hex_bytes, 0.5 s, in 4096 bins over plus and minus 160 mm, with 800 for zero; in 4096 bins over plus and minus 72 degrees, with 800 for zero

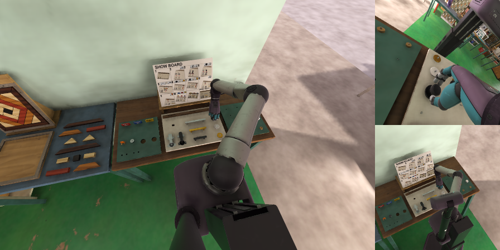R 207 821 548, 0 100 0, 0 0 -100, 34, tips 15 22 124, 24 71 125, 6 72 125, -10 40 66, -21 39 59. Base. Head -12 60. Camera 1751, 0 87 50, 100 0 0

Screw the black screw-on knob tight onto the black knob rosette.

800800800800800800BD78008078028017A680180078F802800800800800800800800800800800800
